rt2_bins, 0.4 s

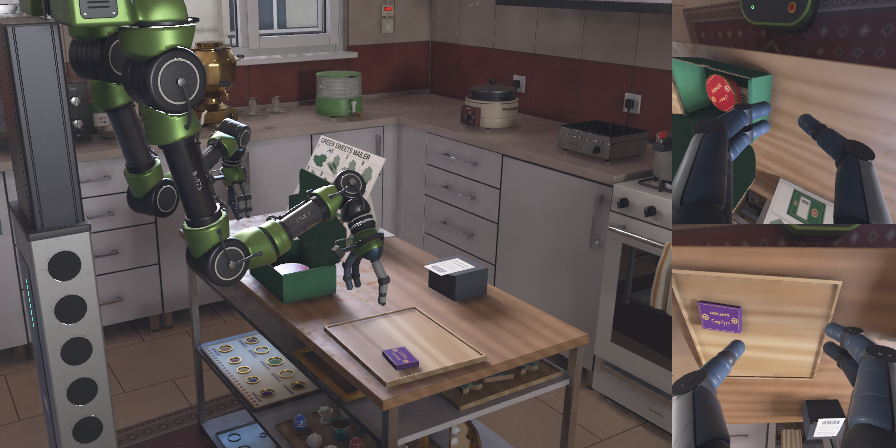R 497 -220 935, 5 3 -100, -10 99 2, 88, tips 0 -53 146, 12 52 147, -12 52 147. L 449 408 953, 2 -38 -93, -3 92 -38, 30, tips 0 25 145, 12 -23 146, -12 -23 146. Base. Camera -355 -1589 1631, 47 83 -32, 87 -49 0

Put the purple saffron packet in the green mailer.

0 133 61 93 125 135 87 77 128 128 128 128 128 128 128 128 128 128 128 128 128 128 128 195 128 128 128 128 128 128 128 128 128 128 128 128
